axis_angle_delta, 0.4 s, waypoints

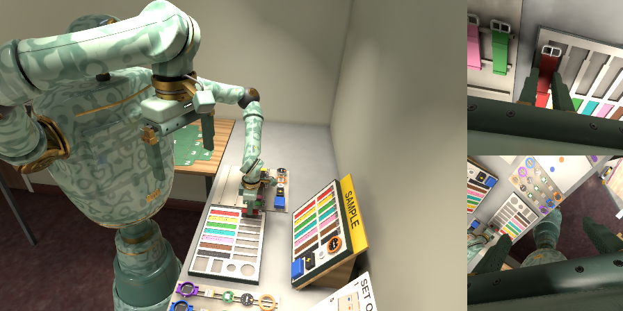R 464 -158 583, 3 0 -100, -10 -99 0, 110. L 349 286 48, 0 0 -100, 41 -91 0, 21. Base. Camera 790 -491 885, -46 70 -55, 83 55 -1

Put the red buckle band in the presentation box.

right position: 0.0 0.0 0.0
left position: 0.2 -0.9 -0.6; rotation: -0.84 -0.53 0.10 0.1; gripper: 1.1
base: 0.0 0.0 0.0
